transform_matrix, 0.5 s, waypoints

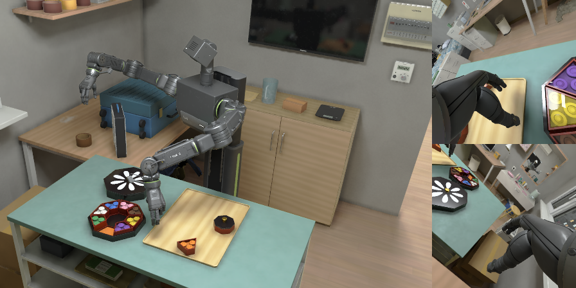R 452 -401 302, 1 0 -100, 91 42 1, 70, tips 13 -2 105, 20 80 105, 5 81 106, -8 34 55, -18 33 50. L 627 298 89, -11 -14 -98, -41 -90 18, 63, tips 13 -2 105, 20 -77 105, 6 -77 105, -8 -34 55, -18 -33 50. Base. Camera 1449 1347 1143, -65 -59 -48, -69 72 6
right matrix: -0.423 0.906 0.005 0.452 0.906 0.423 0.001 -0.401 -0.001 0.005 -1.000 0.302; gripper: 0.070; thumb: 0.013 -0.002 0.105; index: 0.020 0.080 0.105; middle: 0.005 0.081 0.106; ring: -0.008 0.034 0.055; little: -0.018 0.033 0.050
left matrix: 0.907 -0.406 -0.107 0.627 -0.419 -0.897 -0.144 0.298 -0.037 0.176 -0.984 0.089; gripper: 0.063; thumb: 0.013 -0.002 0.105; index: 0.020 -0.077 0.105; middle: 0.006 -0.077 0.105; ring: -0.008 -0.034 0.055; little: -0.018 -0.033 0.050
base: 0.000 0.000 0.000

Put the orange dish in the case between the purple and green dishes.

right matrix: -0.423 0.906 0.006 0.452 0.906 0.423 0.000 -0.400 -0.003 0.005 -1.000 0.302; thumb: 0.012 -0.002 0.105
left matrix: 0.846 -0.437 -0.305 0.593 -0.470 -0.882 -0.040 0.471 -0.252 0.177 -0.951 0.067
